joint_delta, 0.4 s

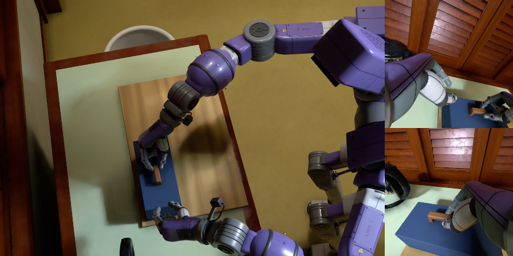R joints 116 4 -83 56 -99 41 -131, 668 168 928, -13 57 -81, 97 24 1, 3, tips 15 34 124, 16 59 125, 7 45 63, -10 43 56. L joints 78 73 -35 99 80 -41 68, 620 324 1012, 39 -72 -57, -88 -48 0, 10, tips 15 -29 125, 15 -65 125, 6 -43 74, -10 -40 66. Torso joints 344. Base. Camera 482 869 2438, 5 -48 -87, -100 -8 -2

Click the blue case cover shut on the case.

R491496499492499493493497t503526489i505474488m500500500r500500500 L500499500499500500499499t501499500i500500500m500500500r500500500
